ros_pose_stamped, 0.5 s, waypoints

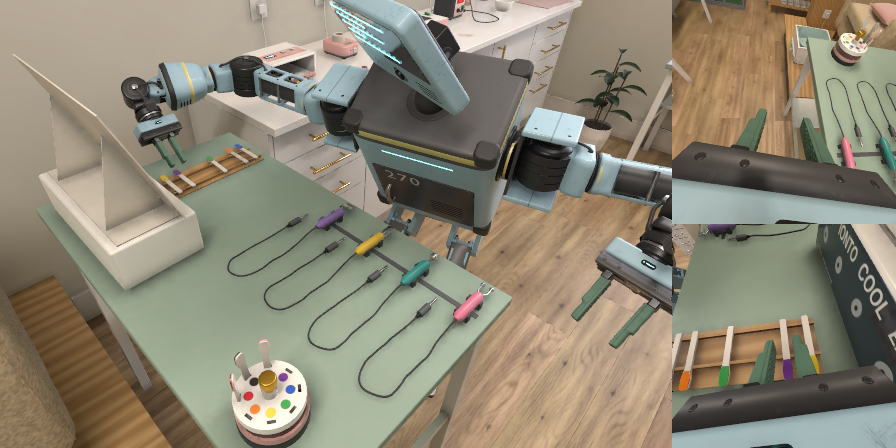R 337 -620 66, 19 70 -69, 98 -20 6, 24. L 475 401 172, 69 -32 -65, -43 -90 0, 47. Base. Camera 1007 271 685, -67 -39 -63, -50 86 0
right_pose: {position: {x: 0.3374, y: -0.6203, z: 0.0656}, orientation: {x: -0.703, y: -0.592, z: -0.323, w: 0.227}}
right_gripper: {position: 0.0240}
left_pose: {position: {x: 0.4749, y: 0.4008, z: 0.1719}, orientation: {x: 0.886, y: -0.201, z: 0.407, w: 0.090}}
left_gripper: {position: 0.0475}
base: {forward: 0.0000, left: 0.0000, turn_left: 0.000}

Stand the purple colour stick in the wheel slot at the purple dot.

right_pose: {position: {x: 0.3369, y: -0.6244, z: 0.0546}, orientation: {x: -0.728, y: -0.561, z: -0.310, w: 0.243}}
left_pose: {position: {x: 0.4750, y: 0.4010, z: 0.1717}, orientation: {x: 0.886, y: -0.201, z: 0.407, w: 0.090}}
base: {forward: 0.0000, left: 0.0001, turn_left: 0.000}
